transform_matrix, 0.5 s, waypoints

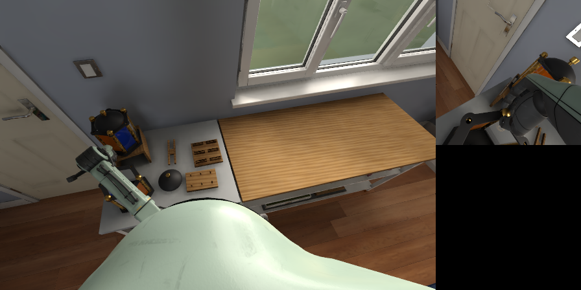R 573 408 927, 0 0 -100, 92 39 0, 15, tips 19 35 148, 31 68 151, 7 69 149, -13 49 74. Base. Camera 101 -12 1667, 56 -10 -82, -18 -98 0
matrix: -0.386 0.922 -0.002 0.573 0.922 0.386 -0.002 0.408 -0.001 -0.003 -1.000 0.927; gripper: 0.015; thumb: 0.019 0.035 0.148; index: 0.031 0.068 0.151; middle: 0.007 0.069 0.149; ring: -0.013 0.049 0.074
base: 0.000 0.000 0.000

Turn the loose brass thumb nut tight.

matrix: -0.056 0.998 -0.004 0.573 0.998 0.056 -0.005 0.407 -0.005 -0.004 -1.000 0.927; gripper: 0.000; thumb: 0.024 0.062 0.139; index: 0.028 0.053 0.144; middle: 0.007 0.056 0.143; ring: -0.013 0.050 0.068
